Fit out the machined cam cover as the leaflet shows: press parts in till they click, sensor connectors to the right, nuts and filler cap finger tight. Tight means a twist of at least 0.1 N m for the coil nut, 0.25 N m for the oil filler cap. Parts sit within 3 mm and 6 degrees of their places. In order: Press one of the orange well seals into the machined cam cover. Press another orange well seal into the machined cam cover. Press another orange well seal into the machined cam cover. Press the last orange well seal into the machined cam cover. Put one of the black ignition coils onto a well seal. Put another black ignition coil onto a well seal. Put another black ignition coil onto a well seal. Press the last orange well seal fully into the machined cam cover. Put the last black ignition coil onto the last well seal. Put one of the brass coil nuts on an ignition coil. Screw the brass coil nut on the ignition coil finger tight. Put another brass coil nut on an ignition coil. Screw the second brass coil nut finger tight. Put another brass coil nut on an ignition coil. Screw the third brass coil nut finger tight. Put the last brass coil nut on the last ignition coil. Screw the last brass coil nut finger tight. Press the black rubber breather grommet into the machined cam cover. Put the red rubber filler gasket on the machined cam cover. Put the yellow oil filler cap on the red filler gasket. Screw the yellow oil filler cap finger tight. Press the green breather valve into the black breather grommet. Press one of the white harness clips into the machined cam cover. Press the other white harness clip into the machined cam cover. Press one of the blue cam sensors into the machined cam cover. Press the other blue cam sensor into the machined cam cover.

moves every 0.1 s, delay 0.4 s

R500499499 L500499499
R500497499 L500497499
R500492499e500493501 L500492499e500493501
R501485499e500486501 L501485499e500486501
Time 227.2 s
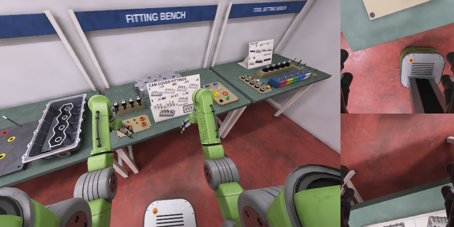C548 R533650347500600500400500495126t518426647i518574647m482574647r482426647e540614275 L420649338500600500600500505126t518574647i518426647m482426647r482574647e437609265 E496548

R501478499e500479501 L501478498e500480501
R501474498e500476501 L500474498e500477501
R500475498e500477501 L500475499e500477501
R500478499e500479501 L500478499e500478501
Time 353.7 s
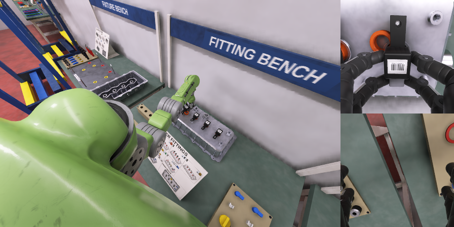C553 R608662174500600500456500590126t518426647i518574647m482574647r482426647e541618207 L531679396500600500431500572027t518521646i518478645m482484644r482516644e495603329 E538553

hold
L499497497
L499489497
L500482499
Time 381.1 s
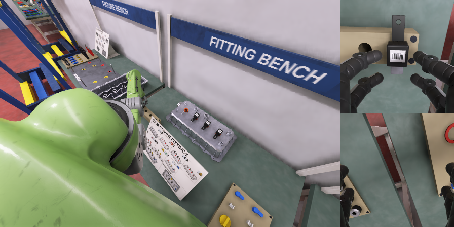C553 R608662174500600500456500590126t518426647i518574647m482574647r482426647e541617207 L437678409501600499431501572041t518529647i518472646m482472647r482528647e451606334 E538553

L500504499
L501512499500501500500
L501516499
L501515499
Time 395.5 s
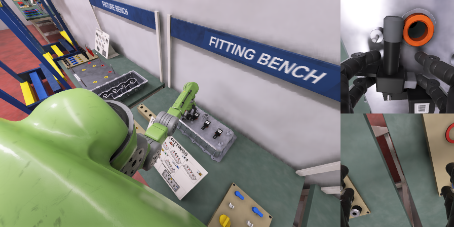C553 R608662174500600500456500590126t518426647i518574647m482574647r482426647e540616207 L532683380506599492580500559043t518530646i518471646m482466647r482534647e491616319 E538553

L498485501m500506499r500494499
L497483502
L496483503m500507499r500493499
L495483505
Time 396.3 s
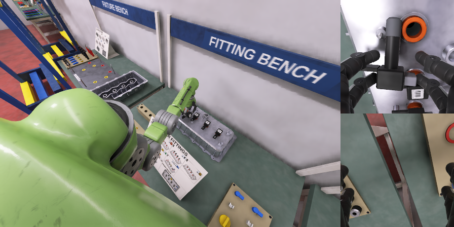C553 R608662174500600500456500590126t518426647i518574647m482574647r482426647e540616207 L531676382506600492580500559046t518531646i518469647m482466647r482534647e490614319 E538553

L493487509m500510499
L492488510r500491498
L491489511m500511498r500490498
L491490511
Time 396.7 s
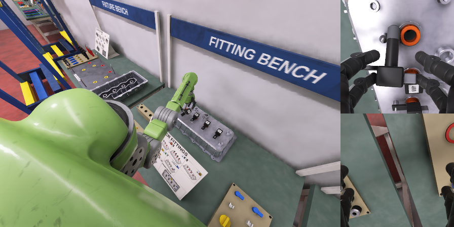C553 R608662174500600500456500590126t518426647i518574647m482574647r482426647e540616207 L529669385506599492580500559046t518531646i518469647m482466647r482534647e490610321 E538553

L492488509m500512497r500489498
L494485507
L497484504m500513497
L500483503501498501500r500488498
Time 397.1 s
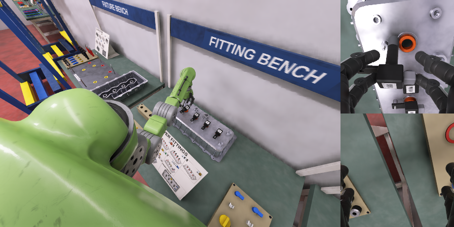C553 R608662174500600500456500590126t518426647i518574647m482574647r482426647e540616207 L525665391506599492580500559046t518531646i518469647m482466647r482534647e489606325 E538553

L504485505503496502500m500513497
L508488508504493503500r500487498
L509491509505492504500m500514497
L508493509505493504500r500486498
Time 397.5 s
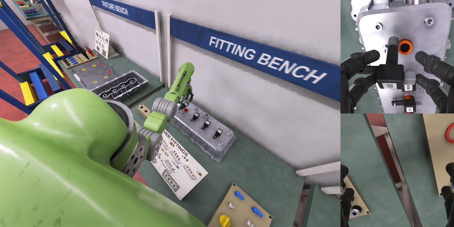C553 R608662174500600500456500590126t518426647i518574647m482574647r482426647e540616207 L524659394506600492580500560046t518531646i518469647m482466647r482534647e489603328 E538553

L505495505503496502500m500514497
Lm500515497r500485498
Lr500485497
hold
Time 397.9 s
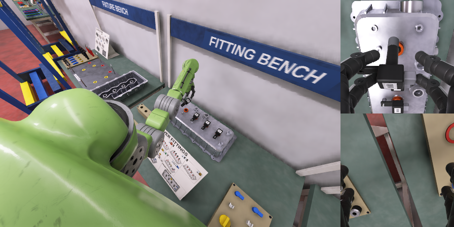C553 R608662174500600500456500590126t518426647i518574647m482574647r482426647e540616207 L527655398501600498574500568046t518531646i518469647m482467647r482534647e492599330 E538553

Lr500484497
Lm500516496r500484496
hold
Lm500517496r500483496
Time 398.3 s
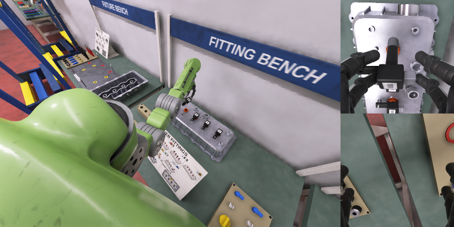C553 R608662174500600500456500590126t518426647i518574647m482574647r482426647e540616207 L528654399500600500572500569046t518531646i518469647m482467647r482534647e493598330 E538553

L499499498500499499500
L498500498499495496500r500483496
L496501498498492494500m500518496r500482496
L496501498497491492500
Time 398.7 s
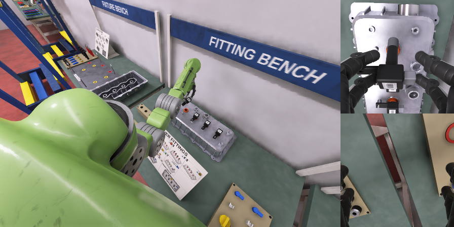C553 R608662174500600500456500590126t518426647i518574647m482574647r482426647e540616207 L528654399500600500572500569046t518531646i518469647m482467647r482533647e493598330 E538553

L496502498496490492500r500482495
L496503499496490492500m500519495r500481495
L497502499497490492500
L496502498496490492500
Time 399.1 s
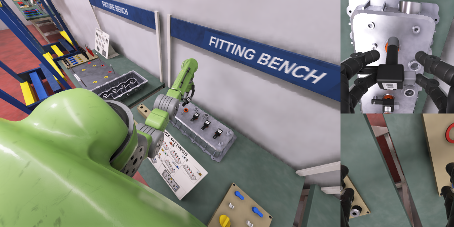C553 R608662174500600500456500590126t518426647i518574647m482574647r482426647e540616207 L527655399507600499566497575046t518531646i518469647m482467647r482533647e491599330 E538553

L496502498495490492500m500520495r500481495
L496502498495490492500r500480495
L496502498495490492500
L496502498495491493500m500521495
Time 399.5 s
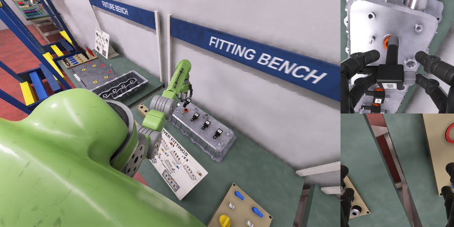C553 R608662174500600500456500590126t518426647i518574647m482574647r482426647e540616207 L526656398519598495553494585046t518531646i518469647m482467647r482533647e487600330 E538553

L497502498495491493500
L497504498494491493500r500479494
L497506498495493494500m500522494
L498507499497496496500
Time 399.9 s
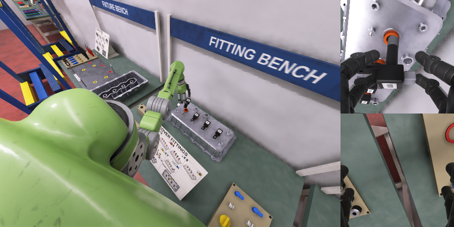C553 R608662174500600500456500590126t518426647i518574647m482574647r482426647e540616207 L525658398532594491539496592046t518531646i518469647m482467647r482533647e483601330 E538553

L499508498r500479494
L499504498m500523494r500478494
hold
L500498499
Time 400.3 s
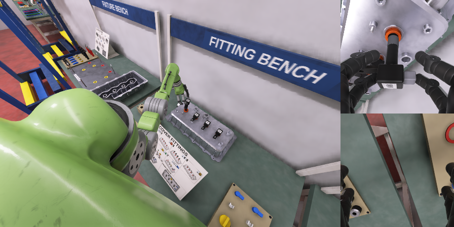C553 R608662174500600500456500590126t518426647i518574647m482574647r482426647e540616207 L525660398541590488527500596046t518531646i518469647m482467647r482533647e479603330 E538553

Lm500524494
Lm500524493r500477494
L500500499499501498500
L500501499499501495500m500525493
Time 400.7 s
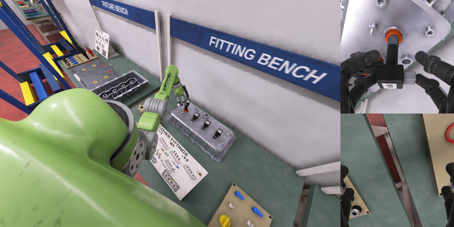C553 R608662174500600500456500590126t518426647i518574647m482574647r482426647e540616207 L525662398542590488527501596046t518531646i518469647m482467647r482533647e479604330 E538553

L500503499499501496500
L500504499r500476493
L499504499
L499504499m500526492
L500505499
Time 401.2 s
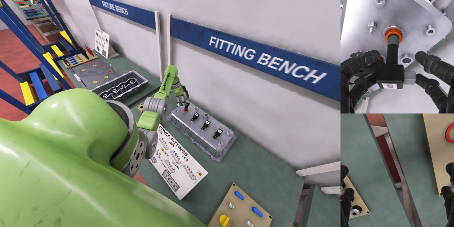C553 R608662174500600500456500590126t518426647i518574647m482574647r482426647e540616207 L525663398545588486528501596046t518531646i518469647m482467647r482533647e478604331 E538553

L500506498r500475493
L499507498
L499507499m500527492
L499504499
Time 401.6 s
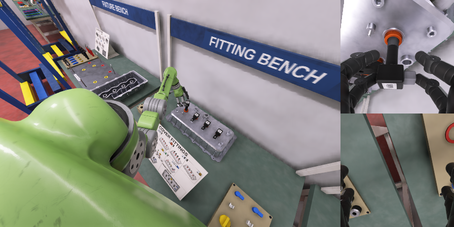C553 R608662174500600500456500590126t518426647i518574647m482574647r482426647e540616207 L525665398546588486529501596046t518531646i518469647m482467647r482533647e478605332 E538553

hold
Lr500474492
Lm500528492
L500499499r500473492
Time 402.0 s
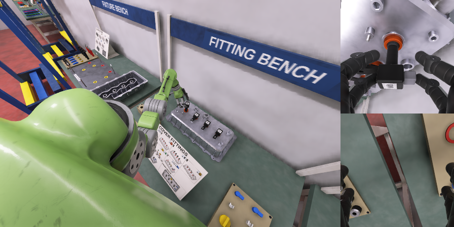C553 R608662174500600500456500590126t518426647i518574647m482574647r482426647e540616207 L525669398546588486529501596046t518531646i518469647m482467647r482533647e478606332 E538553

L500502499
L500505499501501501500
L500504500502504504500m500529492
L501501500502507506500
L501499500503508508500r500472492
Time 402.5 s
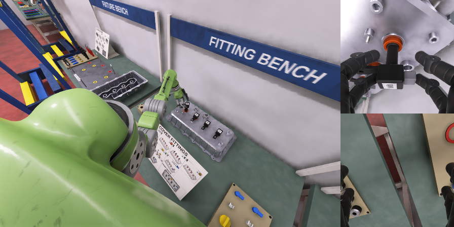C553 R608662174500600500456500590126t518426647i518574647m482574647r482426647e540616207 L525669398546588486529501596046t518531646i518469647m482467647r482533647e478606332 E538553

L502499500504509508500m500529491
L502499500504509508500
L502498500505509509500m500530491
L501499500505509509500r500471491
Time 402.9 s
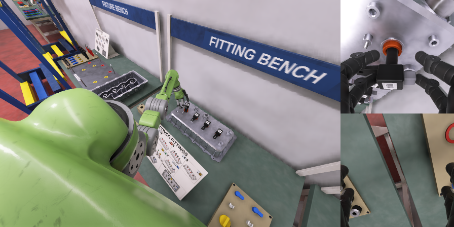C553 R608662174500600500456500590126t518426647i518574647m482574647r482426647e541616207 L525672398540590485534501594046t518531646i518469647m482467647r482533647e480606333 E538553

L501499500505510508500
L502499500505510508500
L502499500506509508500m500531490
L502499500506509507500
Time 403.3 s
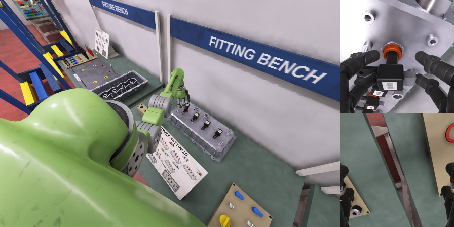C553 R608662174500600500456500590126t518426647i518574647m482574647r482426647e540616207 L526672398526595486547500588046t518531646i518469647m482467647r482533647e485604334 E538553

L502499499506509507500r500470491
L502499499507509507500
L502499499506509507500m500532490
L501499499504505505500
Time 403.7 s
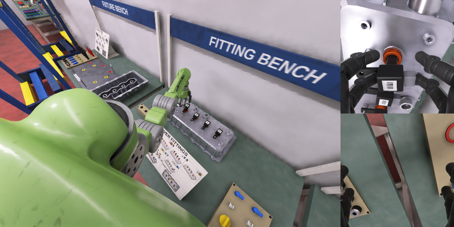C553 R608662174500600500456500590126t518426647i518574647m482574647r482426647e540616207 L526672399513599491559500581046t518531646i518469647m482467647r482533647e489603333 E538553

L500499499r500469491
hold
Lr500469490
L499499499500501499500
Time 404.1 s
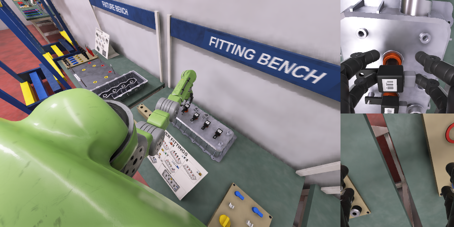C553 R608662174500600500456500590126t518426647i518574647m482574647r482426647e540616207 L527673399501600499570500572046t518531646i518469647m482467647r482533647e492606331 E538553

L498500500m500533489
L498501501500501500500r500468490
L498501500
L499501499
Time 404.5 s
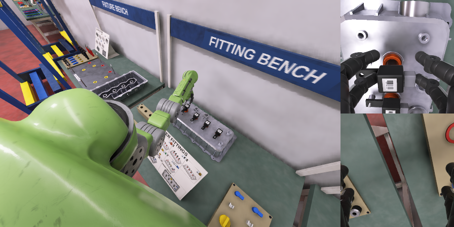C553 R608662174500600500456500590126t518426647i518574647m482574647r482426647e540616207 L527673399500600500571500571046t518531646i518469647m482467647r482533647e493606330 E538553

L499503499m500534489
L499504499r500467489
L498504499
L499504499
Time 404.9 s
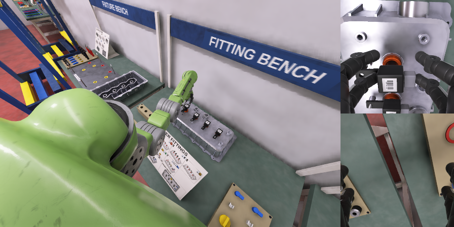C553 R608662174500600500456500590126t518426647i518574647m482574647r482426647e540616207 L527673400500600500572500570046t518531646i518469647m482467647r482533647e493606330 E538553

L499505499
L499508499
L498510499r500466489
L499507499m500534488
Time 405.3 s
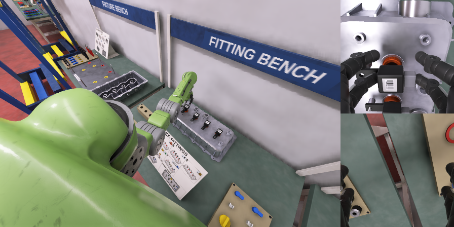C553 R608662174500600500456500590126t518426647i518574647m482574647r482426647e540616207 L527675399500600500572500570046t518531646i518469647m482467647r482533647e493607330 E538553

L499503499m500535488
Lr500466488
hold
Lr500465488
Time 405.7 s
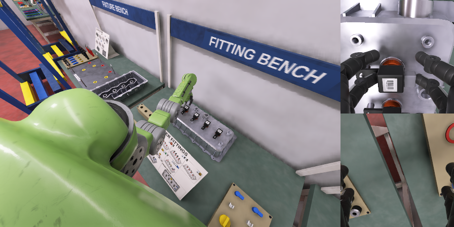C553 R608662174500600500456500590126t518426647i518574647m482574647r482426647e540616207 L527679399500600500572500569046t518531646i518469647m482467647r482533647e493607331 E538553

hold
hold
L499500499t500504500i500496500m500532489r500468489
Lt500508500i500492500m500527491r500472491
Lm500526492r500474492
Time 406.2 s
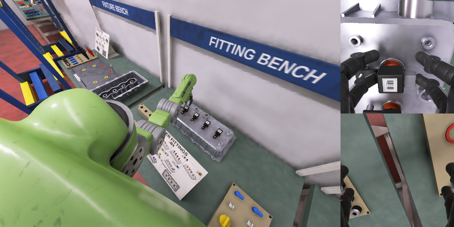C553 R608662174500600500456500590126t518426647i518574647m482574647r482426647e540616207 L527679400500600500572500570046t518531646i518469647m482467646r482533647e493607331 E538553

Lm500525492r500475492
Lm500524493r500476492
Lm500522494r500477493
L500499499m500521494r500478493
Lm500520494r500479494
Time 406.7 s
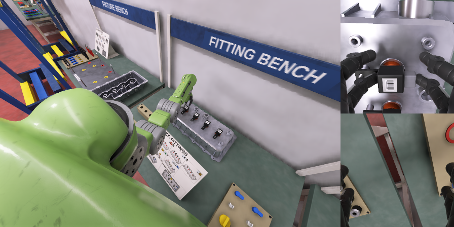C553 R608662174500600500456500590126t518426647i518574647m482574647r482426647e540616207 L527679400500600500572500570059t518538646i518463647m482467646r482533647e493607331 E538553

Lm500519495r500480494
Lm500518495r500481495
Lm500517496r500482496
Lm500516496r500483496
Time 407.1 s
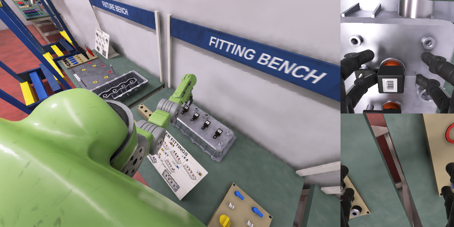C553 R608662174500600500456500590126t518426647i518574647m482574647r482426647e540616207 L527679400500600500572500570062t518539646i518461647m482467646r482533646e493607331 E538553

Lm500514497r500485497
Lm500513497r500486497
Lm500512497r500487497
Lm500511498r500488498
Lm500510498r500489498
Lm500509499r500490498
Lm500508499r500491499
Lm500507499r500492499
Lm500506499r500494499
Lm500505500r500495499
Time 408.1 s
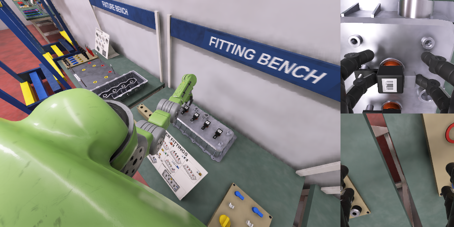C553 R608662174500600500456500590126t518426647i518574647m482574647r482426647e540616207 L527679400500600500572500570062t518539646i518461647m482466646r482533646e493608331 E538553

Lm500504500
Lt500502500i500498500m500503500r500497500
Lt500503500i500497500m500500501r500500501
Lm500499500r500501500
Lm500498500r500502500
Lm500497500r500503500
Lm500496500r500504500
Lm500495500r500505500
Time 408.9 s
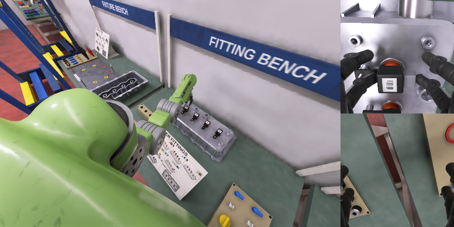C553 R608662174500600500456500590126t518426647i518574647m482574647r482426647e540616207 L527679400500600500572500570066t518541646i518459647m482465647r482535647e493608331 E538553

hold
hold
hold
L499494499
L499489499
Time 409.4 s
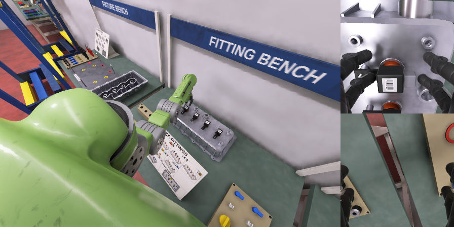C553 R608662174500600500456500590126t518426647i518574647m482574647r482426647e540616207 L527679400500600500572500570067t518542646i518458647m482460646r482540646e493608331 E538553

L499484498
L499481498
L499482499
L499485499
L499492499
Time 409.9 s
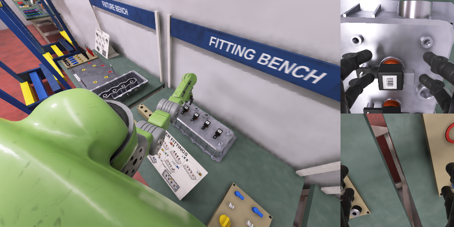C553 R608662174500600500456500590126t518426647i518574647m482574647r482426647e540616207 L527677400500600500572500570067t518542646i518458647m482459646r482541646e493607330 E538553

hold
hold
L490500496500496500500t500494500i500506500m500506500r500494500
L478501493500491500500t500489500i500511500m500511500r500489500
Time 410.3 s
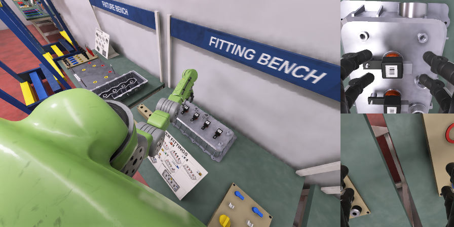C553 R608662174500600500456500590126t518426647i518574647m482574647r482426647e540616207 L527670399500600500572500569067t518542646i518458647m482459646r482541646e493605330 E538553

L466502490500486500500t500488500i500512500m500512500r500488500
L456503488500482500500t500488500i500512500m500512500r500488500
L452504486500480500500t500489500i500512500m500512500r500488500
L451505486500479500500t500497500i500505499m500505499r500495499
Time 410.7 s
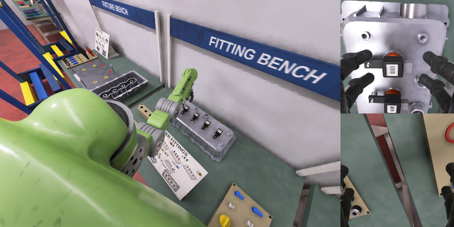C553 R608662174500600500456500590126t518426647i518574647m482574647r482426647e540616207 L525669399500600500570500571065t518541646i518459647m482460646r482540646e491606329 E538553

L451505486499479500500t500490497i500517495m500516495r500484495
L452506487499479501500t500497500i500504500m500503500r500497500
L452507486499480501500t500493499i500509498m500509498r500491498
L451508485499479500500t500502502i500496503m500496503r500504503
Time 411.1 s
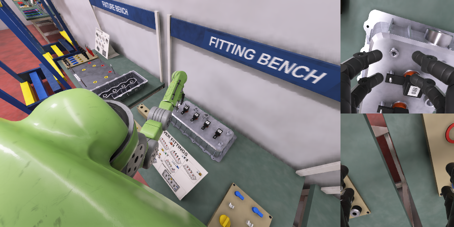C553 R608662174500600500456500590126t518426647i518574647m482574647r482426647e540616207 L508671395500600501550499587035t518525646i518474647m482474647r482526647e482612322 E538553

L452508483500479500500t500497499i500505499m500505499r500495499
L453509482500480501500t500502501i500496502m500496502r500504502
L454510480499480501500
L455511479499479501500i500495501
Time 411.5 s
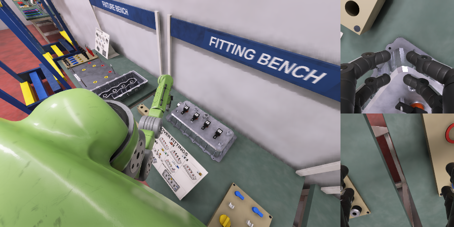C553 R608662174500600500456500590126t518426647i518574647m482574647r482426647e541616207 L487674389500600500520500598019t518518645i518483645m482483645r482517645e472617313 E538553

L456513478500479501500
L457513476500480500500r500501500
L459513474500480500500r500501500
L459514473500480501500
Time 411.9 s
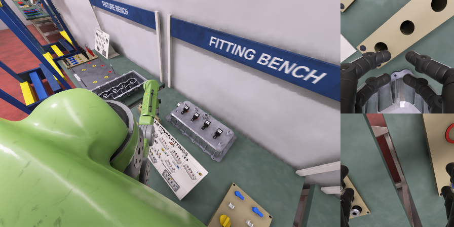C553 R608662174500600500456500590126t518426647i518574647m482574647r482426647e541616207 L466678382500600500488500599020t518519646i518482646m482482646r482518646e464621305 E538553

L460515472499480501500
L462515471499481501500
L464515471500481500500
L467514472500482500500
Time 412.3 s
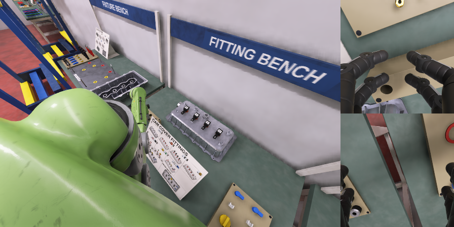C553 R608662174500600500456500590126t518426647i518574647m482574647r482426647e541616207 L446684372501600501458500591023t518519646i518480647m482481647r482520647e459624296 E538553

L474512477500486501500
L482508484500491501500
L491504491499495501500
hold
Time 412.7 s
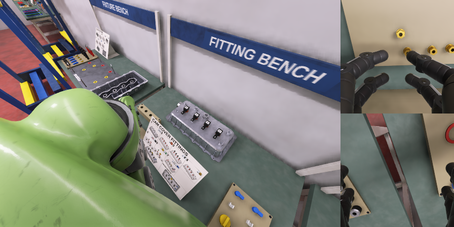C553 R608662174500600500456500590126t518426647i518574647m482574647r482426647e541616208 L429690360501600500433500574023t518519646i518480647m482481647r482520647e456627288 E538553

hold
hold
hold
hold
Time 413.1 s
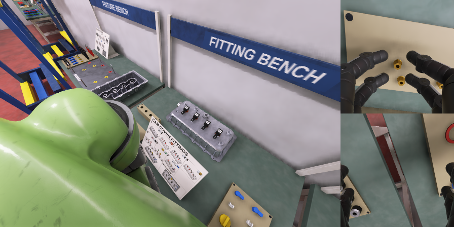C553 R608662175500600500456500590126t518426647i518574647m482574647r482426647e541616208 L421694353500600500422500562023t518519646i518480647m482481647r482520647e456628285 E538553

hold
L501500500
hold
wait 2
L500505499
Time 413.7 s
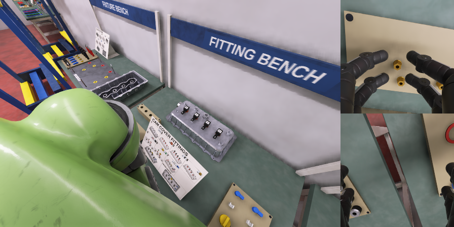C553 R608662175500600500456500590126t518426647i518574647m482574647r482426647e541616208 L421694353500600500422500562023t518519646i518480647m482481647r482520647e456628285 E538553

L499512499501501500500
L499516500
L499517500500501500500
L500514500
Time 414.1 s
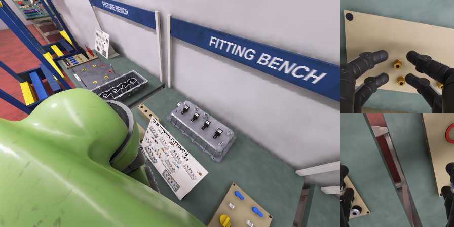C553 R608662174500600500456500590126t518426647i518574647m482574647r482426647e541616208 L421695353500600500422500562023t518519646i518480647m482481647r482520647e456628285 E538553

L500509500
L500505499
hold
hold
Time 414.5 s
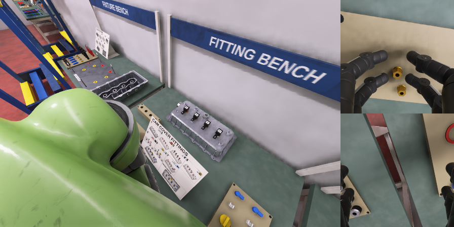C553 R608662175500600500456500590126t518426647i518574647m482574647r482426647e541616208 L421702353500600500423500564023t518519646i518480647m482481647r482520647e455630285 E538553

Lt500498500i500503500m500503500r500497500
Lt500495500i500505500m500505500r500495500
Lm500505500r500495500
Lt500495500i500505500m500505500r500495500
Lt500496500i500505500m500504500r500495500
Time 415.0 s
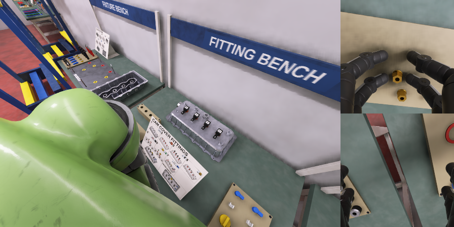C553 R608662175500600500456500590126t518426647i518574647m482574647r482426647e541616208 L421704353500600500423500563023t518519646i518480647m482481647r482520647e455631285 E538553

Lt500494498i500509497m500510497r500490497
Lt500487494i500519491m500520490r500480490
Lt500485492i500523488m500526486r500475486
L500498499t500504502i500495503m500501500r500499500
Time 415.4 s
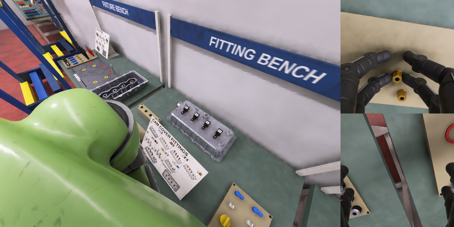C553 R608662174500600500456500590126t518426647i518574647m482574647r482426647e541616208 L421704353500600500423500563012t518514646i518485647m482486647r482514647e455631285 E538553

L500492499t500505503i500493504
L500486500r500499501
L500483500m500502500
L500482499
